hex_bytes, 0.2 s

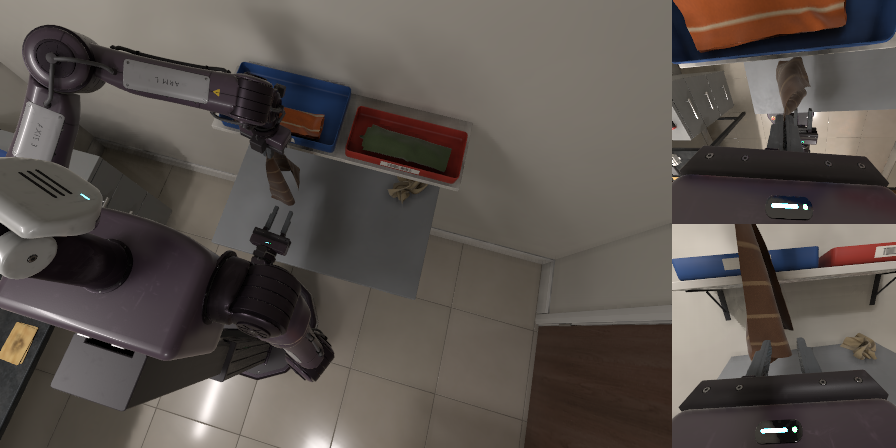R -161 1052 342, 34 0 94, 94 0 -34, 36. L -172 839 436, -11 99 -1, 90 9 -43, 2. Base. Camera 2041, 0 96 28, 100 0 0

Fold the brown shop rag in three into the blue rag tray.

800800800800800800AC5800800800800800800F91800800800
